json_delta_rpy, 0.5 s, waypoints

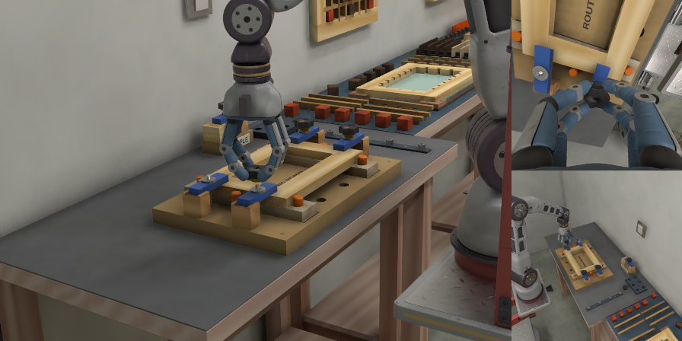R 660 208 87, 0 1 -100, -95 -32 0, 15, tips 19 -15 146, 18 16 146, -18 15 146, -18 -15 146. Base. Camera -60 1215 531, 55 -77 -34, -82 -57 -5

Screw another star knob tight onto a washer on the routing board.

{"arm": {"position": {"x": 0.2, "y": -1.4, "z": -9.2}, "rotation": {"roll": 0.0, "pitch": -0.1, "yaw": -0.1}, "grip": 0.00, "thumb": {"thumb_x": -0.4, "thumb_y": 10.5, "thumb_z": -4.6}, "index": {"index_x": 0.0, "index_y": -16.1, "index_z": -6.7}, "middle": {"middle_x": 1.0, "middle_y": -15.1, "middle_z": -6.0}, "ring": {"ring_x": 0.0, "ring_y": 15.6, "ring_z": -6.2}}, "base": {"forward": 0.1, "left": 0.0, "turn_left": 0.0}}
